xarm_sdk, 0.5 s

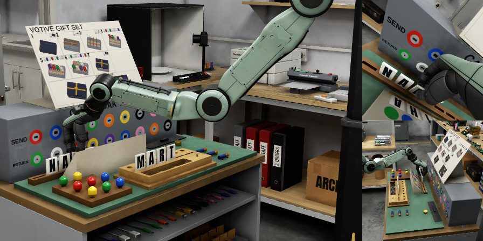R 767 204 78, -1 0 -100, 98 -20 -1, 3, tips 20 43 149, 31 65 151, 8 66 150, -13 48 79. Base. Camera -462 1568 627, 51 -83 -24, -85 -52 1
arm.set_servo_cartesian([766.6, 204.0, 77.8, -179.7, 0.0, 78.7])
arm.set_gripper_position(23)
arm.move_thumb(19.7, 43.1, 149.3)
arm.move_index(31.2, 64.7, 150.6)
arm.move_middle(8.5, 65.9, 150.4)
arm.move_ring(-13.4, 48.4, 79.3)
base.move(0.0, 0.0, 0.0)

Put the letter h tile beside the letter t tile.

arm.set_servo_cartesian([766.6, 204.1, 95.3, -179.6, 0.1, 78.7])
arm.set_gripper_position(0)
arm.move_thumb(20.7, 57.9, 143.9)
arm.move_index(28.9, 58.9, 147.1)
arm.move_middle(7.6, 59.7, 146.6)
arm.move_ring(-13.4, 48.5, 73.4)
base.move(-0.1, 0.0, 0.0)
